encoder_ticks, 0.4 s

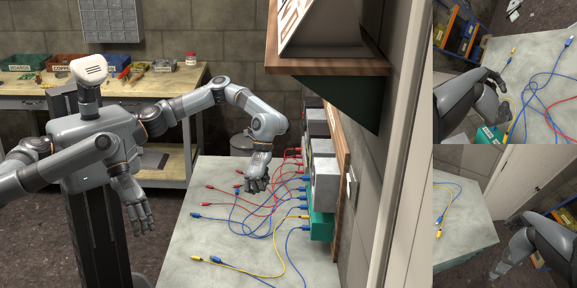R joints 79 58 -49 113 -113 95 -114, 503 -49 240, 0 0 -100, 100 0 0, 96, tips 17 -13 122, 29 106 123, 6 107 125, -18 107 121. L joints 87 100 -91 90 -57 68 105, 526 387 184, 10 32 -94, -30 91 28, 9, tips 17 -29 108, 26 -64 109, 6 -44 75, -13 -41 67. Torso joints 607. Base. Camera 1516 -447 1002, -74 50 -45, 57 82 -3
2951,2712,1495,3331,760,3129,749,96,17,-13,122,29,106,123,6,107,125,-18,107,121,3034,3189,1018,3076,1402,2822,3240,9,17,-29,108,26,-64,109,6,-44,75,-13,-41,67,607,0,0,2048

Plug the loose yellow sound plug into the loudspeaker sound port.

2949,2716,1497,3331,762,3126,746,96,17,-13,122,29,106,124,6,107,125,-18,107,121,3036,3187,1019,3077,1399,2823,3245,9,17,-28,108,25,-64,109,6,-44,75,-13,-41,67,607,0,0,2030
